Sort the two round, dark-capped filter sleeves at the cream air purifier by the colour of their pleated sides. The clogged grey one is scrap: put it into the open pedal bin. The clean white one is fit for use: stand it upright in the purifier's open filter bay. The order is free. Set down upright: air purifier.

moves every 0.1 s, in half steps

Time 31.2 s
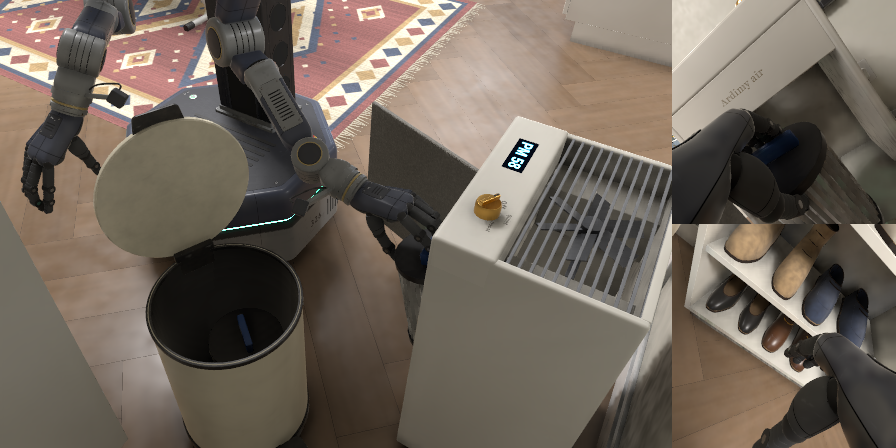C544 R383669452500600500447500415096t515488623i521606624m504606625r487607622l472604602e384632551 L536679420553577464434564540071t516492625i521402627m503409626r488407621l472408608e454629514

L561516450489492491500
L555512460
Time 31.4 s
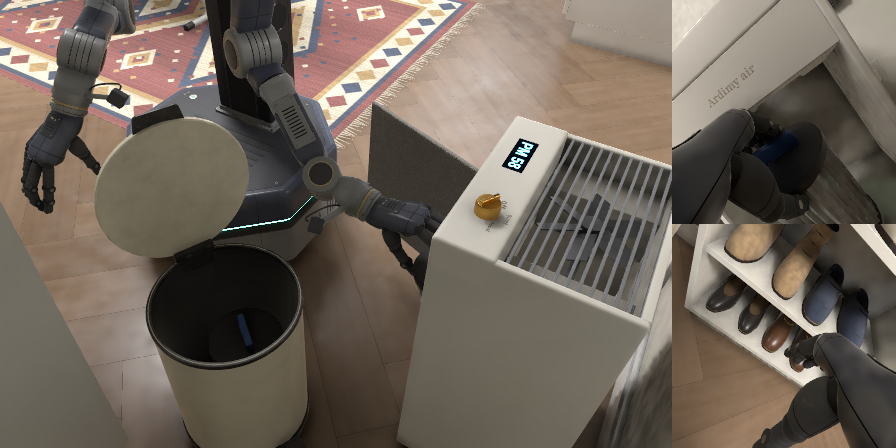C544 R383669452500600500447500415096t515488623i521606624m504606625r487607622l472604602e384632551 L543681414556574463435567537071t516492625i521402627m503409626r488407621l472408608e462631509

L544506471
L533504483499498498500t499467495i500509502m501512499r500507501l499501501
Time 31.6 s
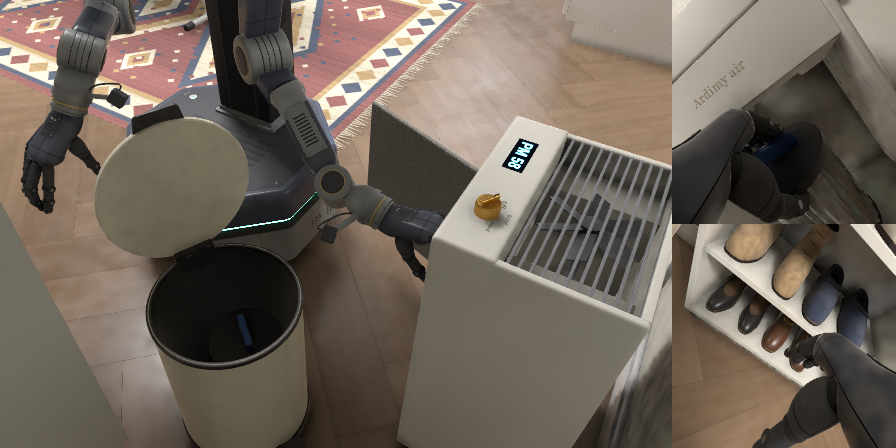C544 R383669452500600500447500415096t515488623i521606624m504606625r487607622l472604602e384632551 L548682412556574463435567536071t516492625i521402627m503409626r488407621l472408608e468632505

L522504488
L518506489
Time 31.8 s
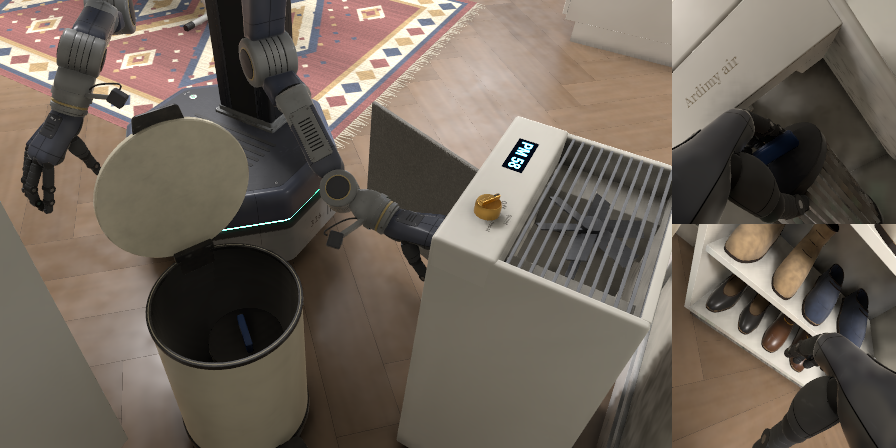C544 R383669452500600500447500415096t515488623i521606624m504606625r487607622l472604602e384632551 L550683410556574464435567536072t516492625i521401626m503409626r487407622l472408608e470632503

L512504492t499467494r501506500
L506500498i500509502r501505500l500503501
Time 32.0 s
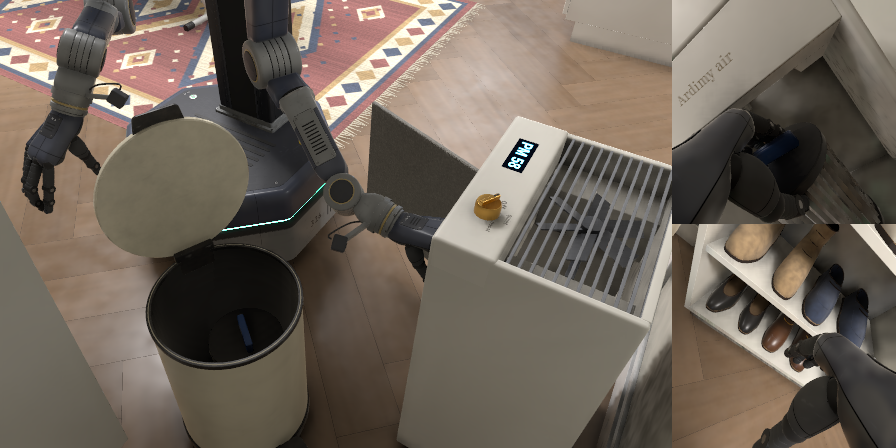C544 R383669452500600500447500415096t515488623i521606624m504606625r487607622l472604602e384632551 L551684409556574464435567536072t516492625i521402627m503409626r487407622l472408608e472633501

hold
hold
L507500496500500500500t499483499i500505501m501506499r500503500l500501500
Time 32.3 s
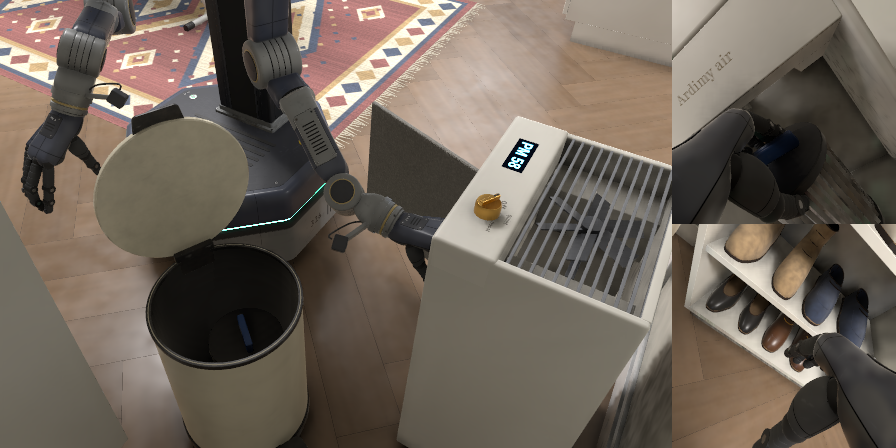C544 R383669452500600500447500415096t515488623i521606624m504606625r487607622l472604602e384632551 L551684409556574464435567536072t516492625i521402627m503409626r487407622l472408608e472633501

L518502489t499500500i500501500m500501500r500501500l500499500
L529506484t500501500i500499500m500498500r500498500
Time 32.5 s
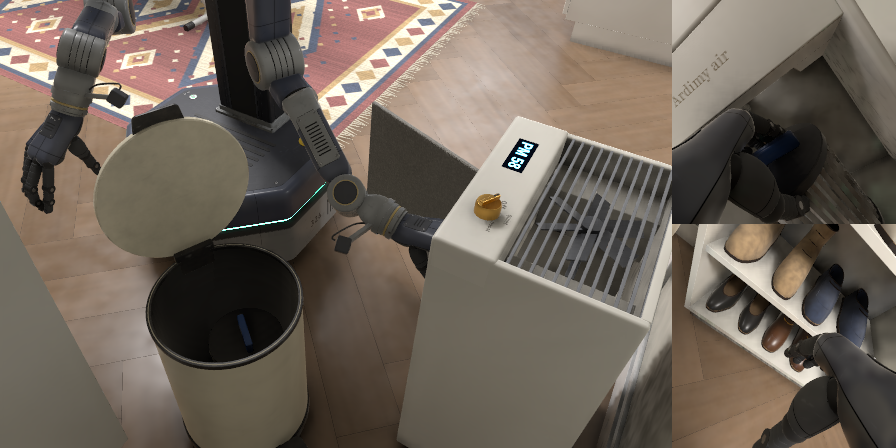C544 R383669452500600500447500415096t515488623i521606624m504606625r487607622l472604602e384632551 L553683408556574464435567536073t516494625i521401626m504409626r487407622l472408608e474633500

L534510480t500502500i500497499m500497500r500497500l500497499
L532512481t500501500i500493498m500496500r500496500l500497499
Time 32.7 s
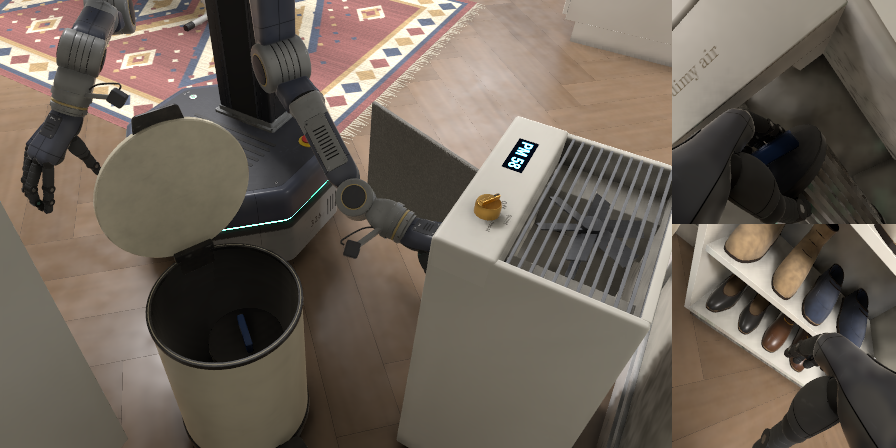C544 R383669453500600500447500415096t515488623i521606624m504606625r487607622l472604602e384632551 L556684406556574464435567536078t516497624i521400626m503408626r487405622l472407608e478632497

L527510484t499508500i500491496m500492500r500495500l500495498
L518506491t499519497i500481489m500483498r500484497l499488493
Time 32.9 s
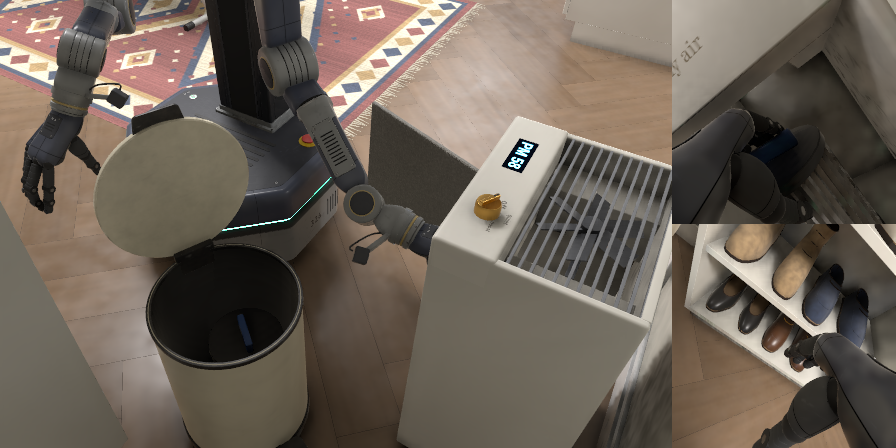C544 R383669452500600500447500415096t515488623i521606624m504606625r487607622l472604602e384632551 L560685404556575464435567536086t517500624i521395624m503404626r487401622l472404607e481632494

L511502495t499526491i500472477m501480494r501477492l500484490
L507498496t499523489i500479483m501479489r501468481l499479484
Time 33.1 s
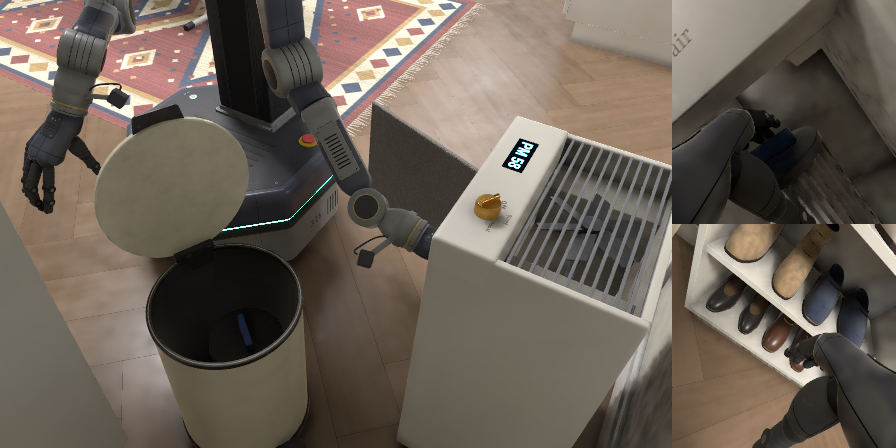C544 R383669452500600500447500415096t515488623i521606624m504606625r487607622l472604602e384633551 L562686403556574464435567536096t516516622i521381616m503390624r487388619l472396603e482632493

L502498499t501517488i500489490m501481485r501484489
L490498507t499509493i500499500m500488491r500494494
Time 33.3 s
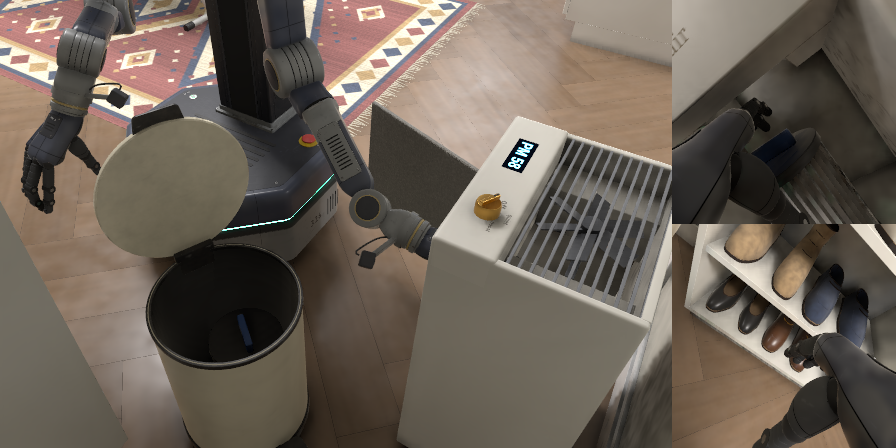C544 R383669452500600500447500415096t515488623i521606624m504606625r487607622l472604602e384632551 L562686403556574464435567536096t515529614i521370606m504379615r488370607l472384593e483632493

L477498515m500495496r500503501
L461496525t499501498l499496496
